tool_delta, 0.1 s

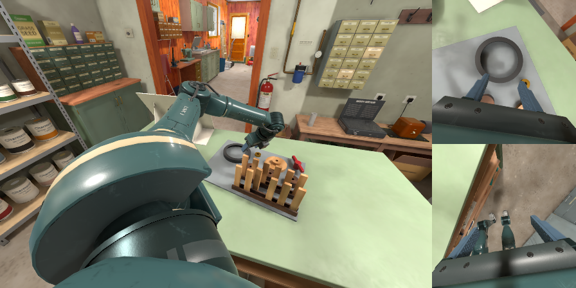R 390 309 -80, 0 100 0, 46 0 -89, 110. L 160 441 593, -23 86 45, 89 0 45, 63. Base. Head 63 35. Camera 1388, 0 58 81, 100 0 0

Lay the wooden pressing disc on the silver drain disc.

R500500500500500500500 L467550479498495502500 B500500500
